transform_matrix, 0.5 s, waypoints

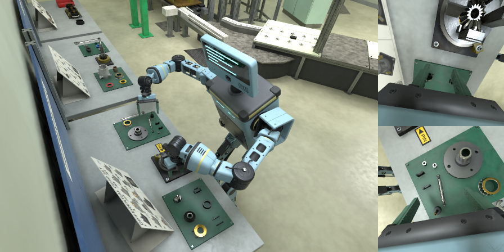R 462 -392 72, 13 45 -88, 96 -26 1, 110. L 543 135 106, 0 0 -100, -100 0 0, 53. Base. Camera 899 770 1134, -40 -60 -69, -86 51 5
right matrix: 0.226 0.965 0.134 0.462 0.851 -0.263 0.455 -0.392 0.474 0.011 -0.880 0.072; gripper: 0.110
left matrix: -0.004 -1.000 0.000 0.543 -1.000 0.004 -0.005 0.135 0.005 0.000 -1.000 0.106; gripper: 0.053
base: 0.000 0.000 0.000

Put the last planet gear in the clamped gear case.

right matrix: 0.226 0.965 0.134 0.462 0.851 -0.263 0.454 -0.392 0.474 0.011 -0.881 0.071
left matrix: -0.003 -1.000 0.004 0.578 -1.000 0.003 0.003 0.222 -0.003 -0.004 -1.000 0.068; gripper: 0.056
